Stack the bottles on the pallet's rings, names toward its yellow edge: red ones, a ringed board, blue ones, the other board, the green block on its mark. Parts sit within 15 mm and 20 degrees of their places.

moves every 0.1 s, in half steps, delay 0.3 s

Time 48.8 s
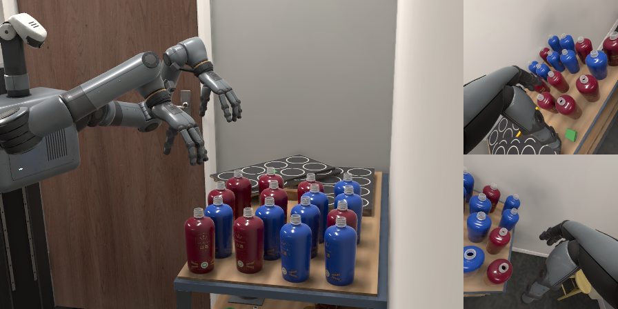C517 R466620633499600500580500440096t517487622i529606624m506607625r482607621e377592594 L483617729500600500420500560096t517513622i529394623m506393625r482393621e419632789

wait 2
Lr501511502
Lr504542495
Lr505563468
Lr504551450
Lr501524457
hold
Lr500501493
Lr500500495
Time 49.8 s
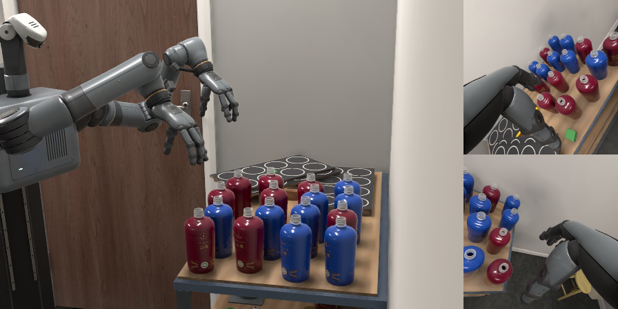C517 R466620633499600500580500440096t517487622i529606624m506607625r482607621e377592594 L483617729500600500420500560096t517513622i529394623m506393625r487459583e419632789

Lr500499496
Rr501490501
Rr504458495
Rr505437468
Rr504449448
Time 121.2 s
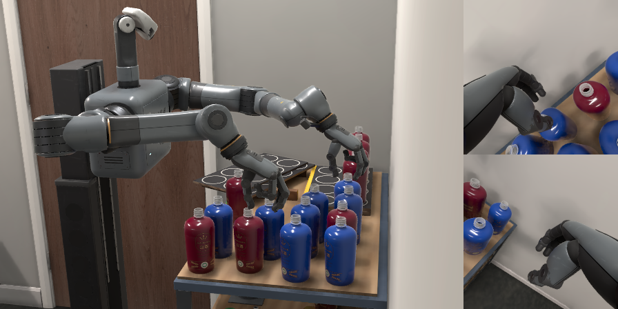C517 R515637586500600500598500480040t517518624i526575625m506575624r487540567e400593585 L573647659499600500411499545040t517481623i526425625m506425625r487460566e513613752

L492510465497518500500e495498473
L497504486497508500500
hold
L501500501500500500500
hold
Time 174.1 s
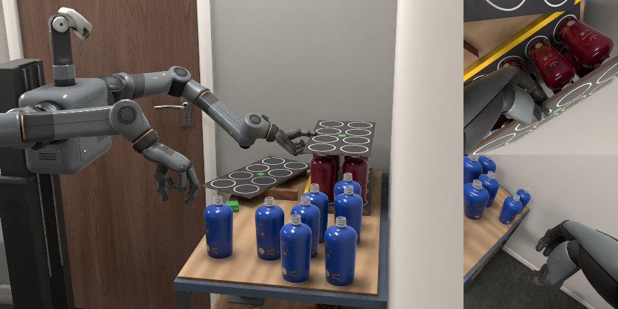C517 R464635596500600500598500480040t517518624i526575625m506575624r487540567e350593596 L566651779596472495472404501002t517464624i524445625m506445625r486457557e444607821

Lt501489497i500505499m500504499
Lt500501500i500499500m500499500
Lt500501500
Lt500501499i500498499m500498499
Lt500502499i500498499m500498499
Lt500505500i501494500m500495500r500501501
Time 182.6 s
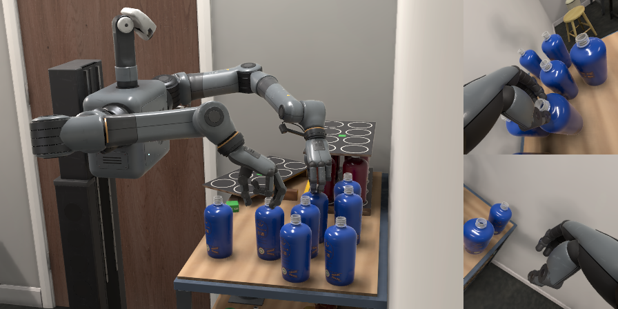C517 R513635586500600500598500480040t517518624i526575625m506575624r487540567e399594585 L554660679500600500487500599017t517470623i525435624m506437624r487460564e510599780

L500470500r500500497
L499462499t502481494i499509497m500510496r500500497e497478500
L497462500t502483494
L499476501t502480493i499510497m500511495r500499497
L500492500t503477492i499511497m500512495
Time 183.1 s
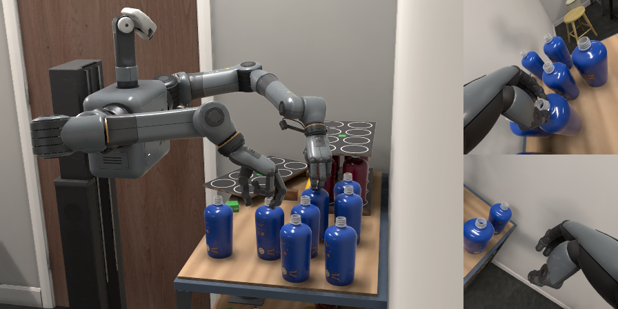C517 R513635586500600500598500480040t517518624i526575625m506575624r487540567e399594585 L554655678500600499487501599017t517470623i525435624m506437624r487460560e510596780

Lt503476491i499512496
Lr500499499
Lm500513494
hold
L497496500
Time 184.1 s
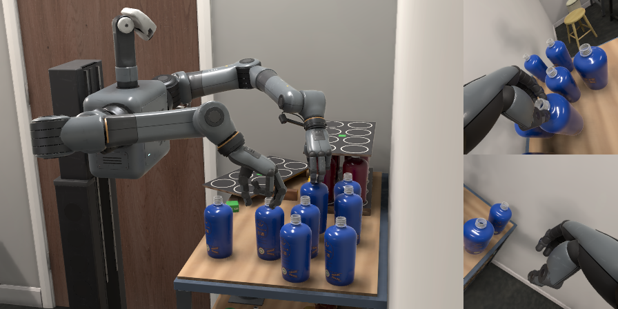C517 R513635586500600500598500480040t517518624i526575625m506575624r487540567e399594585 L554652678500600500487500599016t517469623i525436624m506438624r487458557e509595781

L500436523500482500500
L500414531501474501500
L505398544500466500500e472442534
L508392552500462500500e465440539
L512392559500460500500e464450537
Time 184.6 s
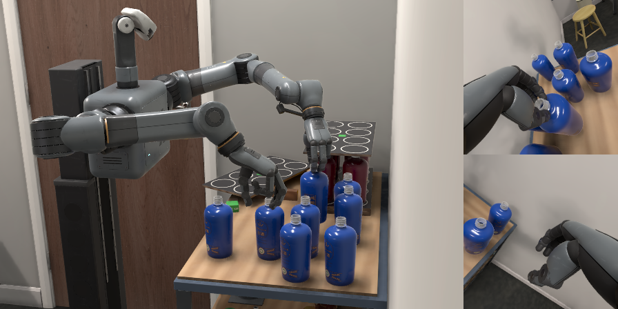C517 R513635586500600500598500480040t517518624i526575625m506575624r487540567e399594585 L554640683500600500473500596016t517469623i525436624m506438624r487458557e507589785

L517398566500460503500e465460536
L524410576501460501500e465466533
L534420586500458500500e465472533
L541440596500460500500
L545456603501462501500
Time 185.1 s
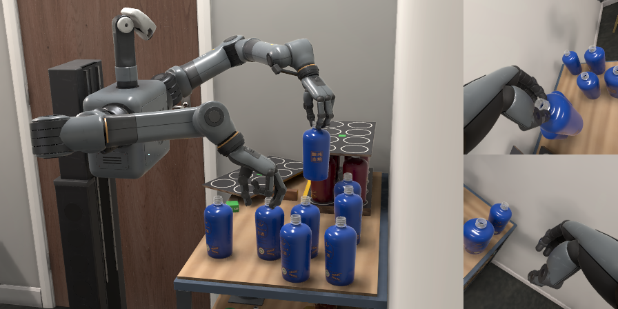C517 R513635586500600500598500480040t517518624i526575625m506575624r487540567e399593585 L559612700500600500439500580016t517469623i525436624m506438624r487458557e497575796

L550470607501462501500
L553480607501464499500
L551486608501466499500e479498522
L550488610500466500500e483498517
L550488610500464500500e487500513
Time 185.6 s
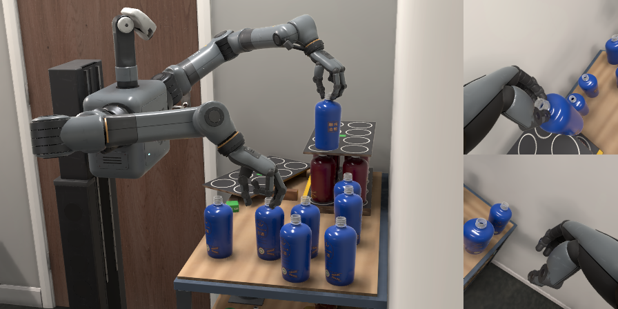C517 R513635586500600500598500480040t517518624i526575625m506575624r487540567e399594585 L572601728499600499415500552016t517469623i525436624m506438624r487458557e490574805

L550494610501464501500
L548496608503466500500
L547500610501464499500
L547498610501464499500
L546500611501466499500
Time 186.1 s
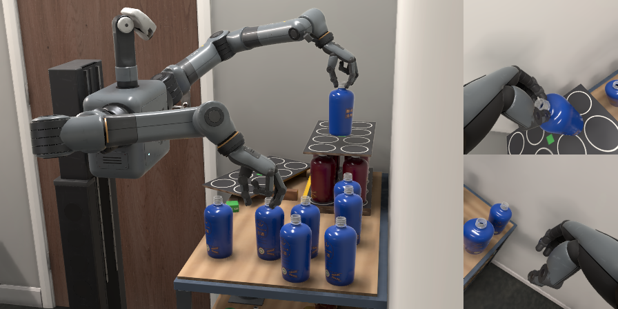C517 R513635586500600500598500480040t517518624i526575625m506575624r487540567e399594585 L587600759499600499402499521016t517469623i525436624m506438624r487458557e487575808

L545502608501466499500e513502487
L547502610501464499500e521500478
L547502610501466499500e529506470
L545504605501466499500e538510458
L540510591501470499500
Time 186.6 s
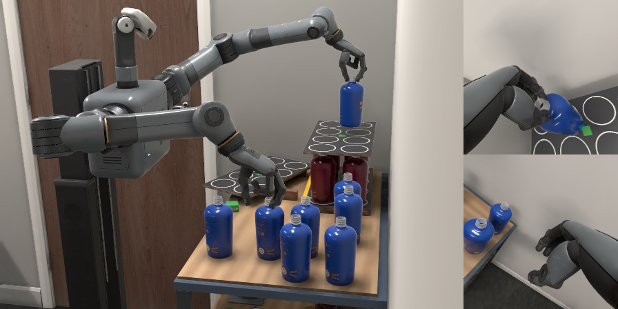C517 R513635586500600500598500480040t517518624i526575625m506575624r487540567e399594585 L600601789499600499401499486016t517469623i525436624m506438624r487458557e491577805

L531516572501476499500
L519520541501486499500
L507524513
L501520501
L497512500501500499500
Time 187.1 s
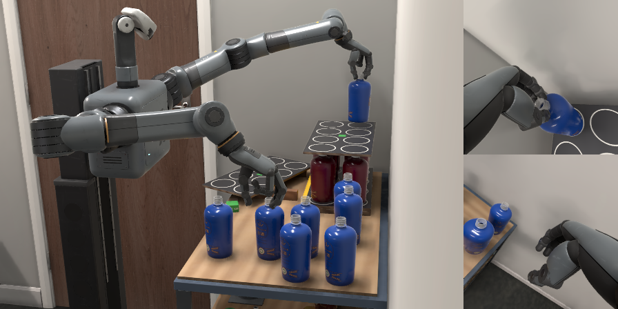C517 R514635586500600500598500480040t517518624i526575625m506575624r487540567e399594585 L610606812499600498407498463016t517469623i525436624m506438624r487458557e500581794

L499504499
L499502499
Lm500512495r500499500
hold
L500502500t502482494i499509497m500509496
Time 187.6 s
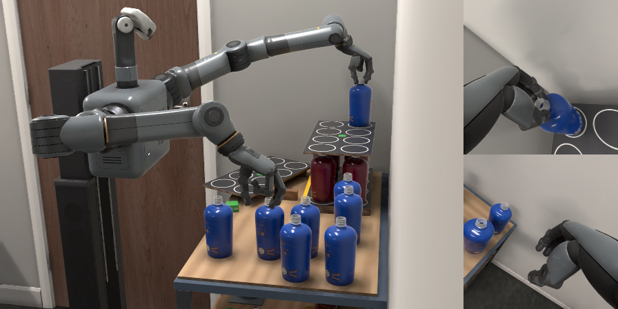C517 R513635586500600500598500480040t517518624i526575625m506575624r487540567e399593585 L610609812500600499407500462016t517469623i525436624m506438624r487458557e499582797

Lt501494498i500503499m500503499r500501500
L501500501t500501500i500499500m500499500
L501498501t500501500i500499500
L500494500t500501500i500498500m500498500
L500482500t500501500i500498500m500498500
L499466499t500506500i501494500m500493500r500500502
L494454483500506500500t500510500i501491500m500490500r500501505
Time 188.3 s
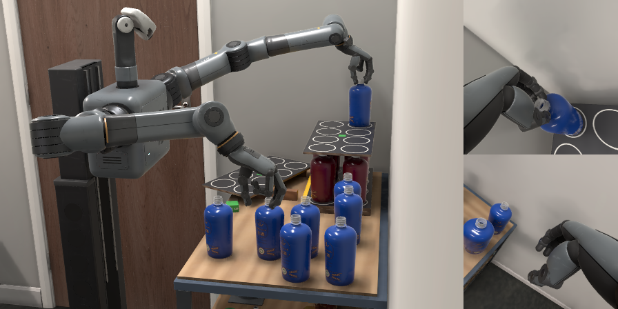C517 R513635586500600500598500480040t517518624i526575625m506575624r487540567e399593585 L610608812500600499407499463020t517472623i525434624m506436624r487458557e500582796

L485454463500514500500t500508500i501494500r500502506
L474462433500528500500r500502506e467474537
L460474409500540500500r500500505e458476552
L455484395500546500500e461486546
L454492386499548501500r500500502e468492533
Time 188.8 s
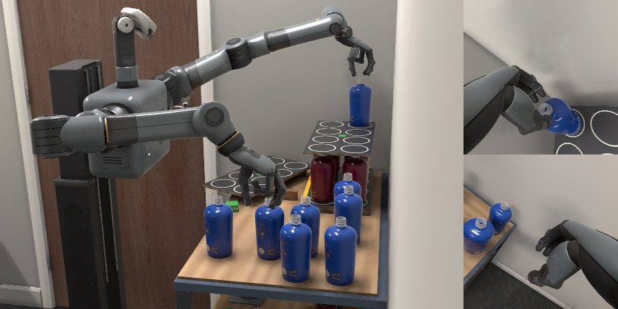C517 R513635586500600500598500480040t517518624i526575625m506575624r487540567e399593585 L608599806500600499405500470038t517481623i526426624m506426624r487460562e497577797

L454500383499550501500
L456506382499550501500
L456512385499550501500
L453520385499550501500
L454526386499548501500e500500500
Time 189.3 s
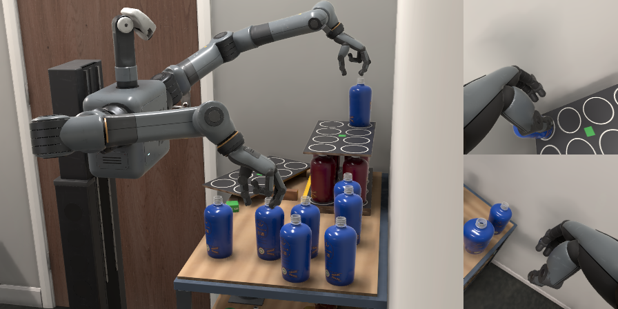C517 R513635586500600500598500480040t517518624i526575625m506575624r487540567e399594585 L595595776500600500401500514040t517482623i526426624m506425624r487460566e489575806

L456530388499548501500e506500494
L456534388499548501500e513506490
L457540389497548500500e517508486
L457544392499546501500
L457546395499544501500
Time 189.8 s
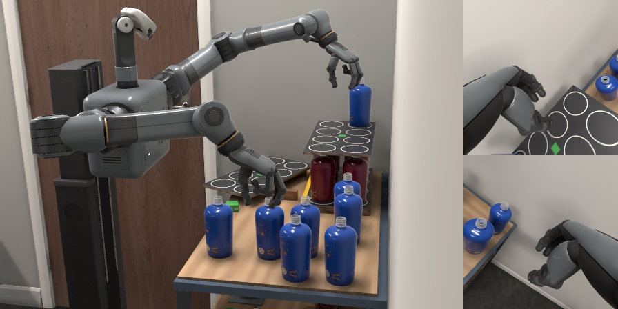C517 R513635586500600500598500480040t517518624i526575625m506575624r487540567e399593585 L582602745500600500418500557040t517482623i526426624m506425624r487460566e490576806

L457548395497544500500
L459550396499544501500e532514464
L460552397500544500500e535514456
L459554396500544500500e536522451
L457554397499544501500e537524444
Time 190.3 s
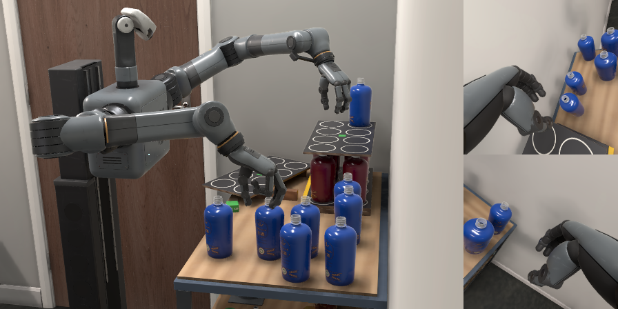C517 R513635586500600500598500480040t517518624i526575625m506575624r487540567e399594585 L570614716500600500450500587040t517482623i526426624m506425624r487460566e498580798

L459556399497544500500
L460556400499542499500
L460558400500542500500
L460558400500542500500e526538419
L460562403499542499500e521538412
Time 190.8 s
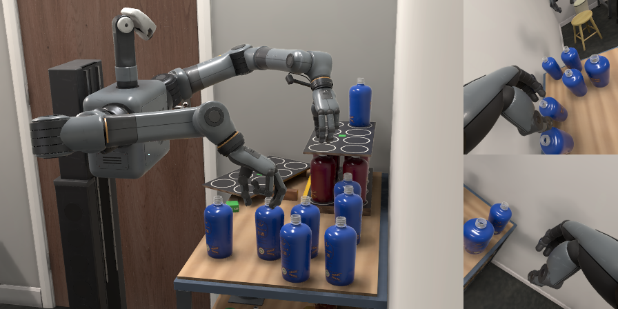C517 R513635586500600500598500480040t517518624i526575625m506575624r487540567e399594585 L558630687499600500491500600040t517482623i526426624m506425624r487460566e508587782

L463558411499538499500e514534411
L468552421500534500500
L477536444500524500500
L485522466499514499500
L494510486
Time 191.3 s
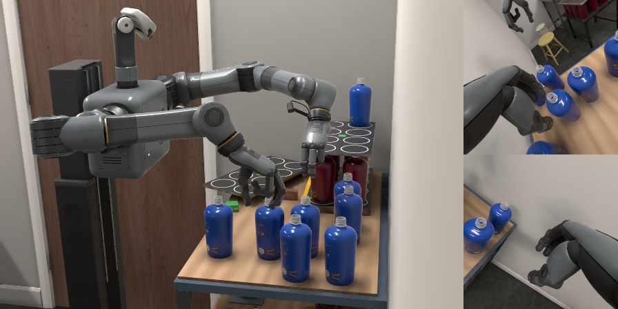C517 R513635586500600500598500480040t517518624i526575625m506575624r487540567e399594585 L547646661499600500529500596040t517482623i526426624m506425624r487460566e512598757

hold
hold
L500500500500500500500
hold
L500500500
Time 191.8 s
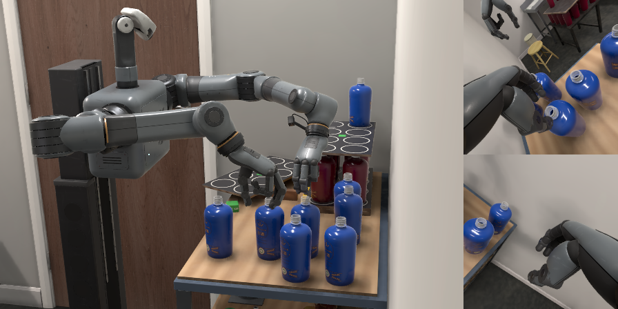C517 R513635586500600500598500480040t517518624i526575625m506575624r487540567e399594585 L545650654500600500538501592040t517482623i526426624m506425624r487460566e512600752

L501508501
L501520501t500498500i500501500m500502500
L500532500t500495500i500503500m500505500
L500538500
L500534500i500503500m500504500
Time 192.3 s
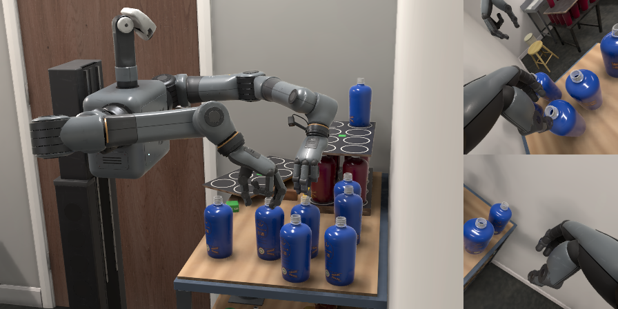C517 R513635586500600500598500480040t517518624i526575625m506575624r487540567e399594585 L545652654500600500538501592040t517482623i526426624m506425624r487460566e512601752

L500526500t500497500i500503500
L501512501t500499500i500499500
Lt501490499i500503500m500505499r500500498
Lt500501500i500499500m500500501r500500501
Lt501493499i500503500m500503499r500500499
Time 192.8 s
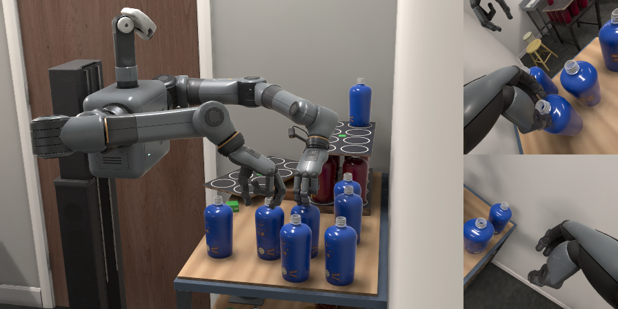C517 R513635586500600500598500480040t517518624i526575625m506575624r487540567e399594585 L545660654499600500538501592029t517476623i526430624m506431624r487460566e512605751

Lt501487497i499507499m500506498r500500498
Lt502476492i499512497m500512495r500500497
Lt502479492i499511497m500511496r500500497
L499496499t502479492i499512497m500512496r500500497
Re500500500 L499484499t502480493r500500497e500486497
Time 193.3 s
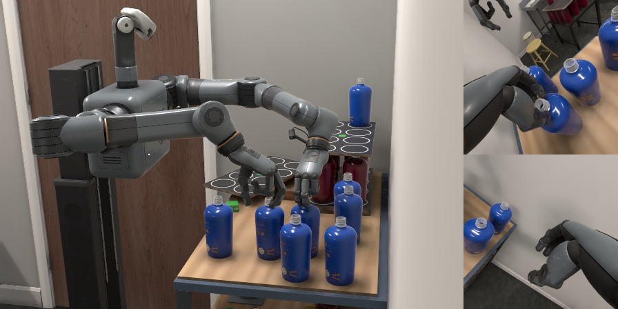C517 R513635586500600500598500480040t517518624i526575625m506575624r487540567e399594585 L545660655500600500538501592018t517469622i525433624m506435623r487460564e512605752

L500470500r500500497e500480500
L500462500t502479492r500500497e500480500
L497464500
L499474501
L500486500r500499499
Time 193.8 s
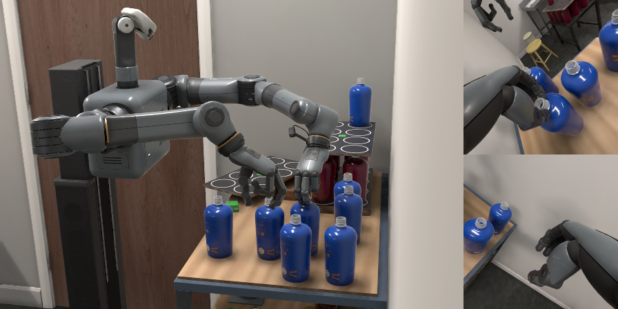C517 R514635586500600500598500480040t517518624i526575625m506575624r487540567e399593585 L545657654499600500538500592016t517468622i525434624m506436624r487460560e512602752

hold
hold
L500486506500494500500r500499499
L503472514500486500500
L507448527500472500500
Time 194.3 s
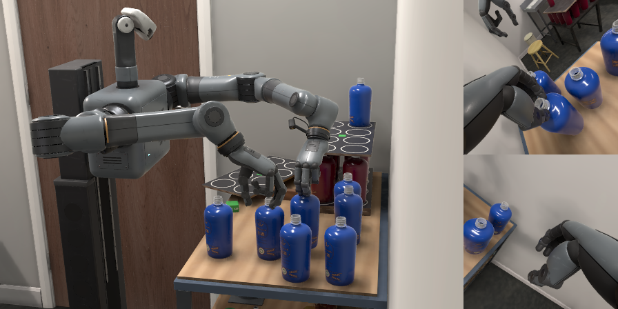C517 R513635586500600500598500480040t517518624i526575625m506575624r487540567e399593585 L545653654499600500538500592016t517468622i525434624m506436624r487459558e512601752

L510430538500458500500
L515412554500446500500e487430577
L518404565500440500500e477422581
L522404572500436500500e469428578
L524412579500434503500e461432571
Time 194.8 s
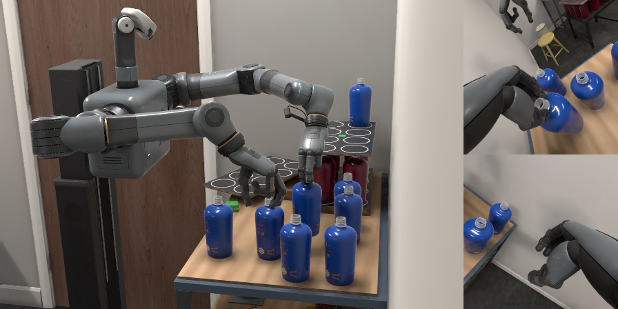C517 R514635586500600500598500480040t517518624i526575625m506575624r487540567e399593585 L548641661500600500513500599016t517468622i525434624m506436624r487458557e511590766

L528420586500436503500e457438564
L531428591500436500500
L533438596500436500500
L537446600501438501500
L540452603501438501500
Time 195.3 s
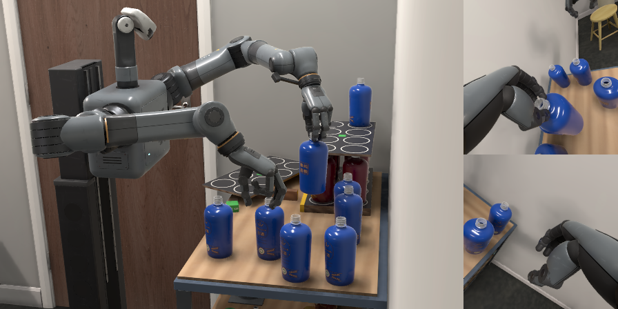C517 R513635586500600500598500480040t517518624i526575625m506575624r487540567e399593585 L555617683499600500454500589016t517468622i525434624m506436624r487458557e501573786

L543460605503438500500e468482533
L545464605503438500500e472484526
L547468604501438501500e480490517
L550474604501438501500e487494510
L554482605503438500500e494496503
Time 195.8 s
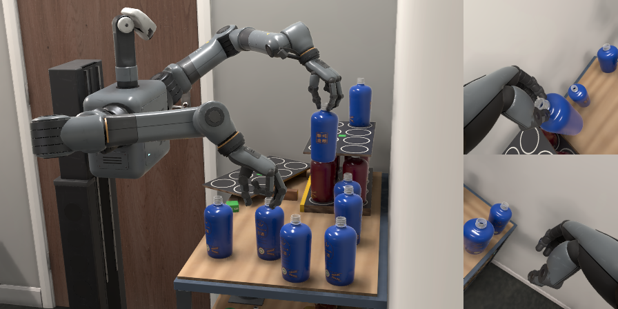C517 R513635586500600500598500480040t517518624i526575625m506575624r487540567e399594585 L566604711499600500411500546016t517468622i525434624m506436624r487458557e492568797

L557486605503438500500e500496497
L558490604503438500500e507498490
L557492602503438500500e512502484
L555496604501438499500e518504479
L554500605501440499500e524506473
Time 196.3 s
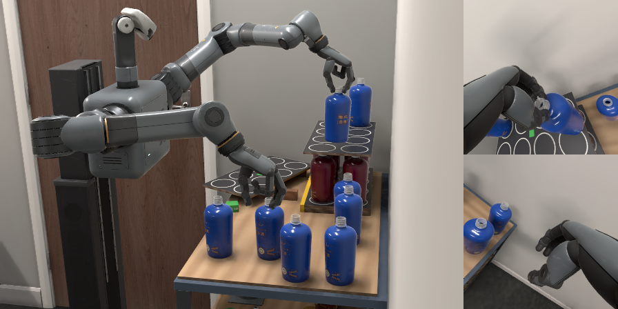C517 R513635586500600500598500480040t517518624i526575625m506575624r487540567e399593585 L581599740499600499401499488016t517468622i525434624m506436624r487458557e490567798

L553504607503440500500e528510466
L550510607501440501500e533514457
L545514603503442500500e537522450
L538518584503450500500e536530449
L528522560501464499500e532530456
